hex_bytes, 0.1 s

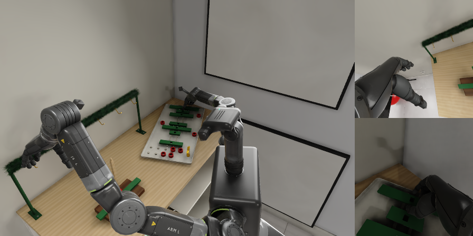R 34 993 1548, -41 91 9, 22 0 98, 22, tips 15 21 124, 15 72 125, 7 44 74, -10 40 66, -22 39 60. L -396 552 550, 0 100 0, 98 0 -21, 96, tips 15 12 123, 21 -106 124, 4 -106 125, -13 -107 122, -28 -104 102. Base. Camera 1031, -1 58 82, 100 2 0

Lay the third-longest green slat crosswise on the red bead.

7EC807822800800800C77800800800800800800800800800800800800800800800800800800800800800000800800800800800800800800800800800800800800800800800800
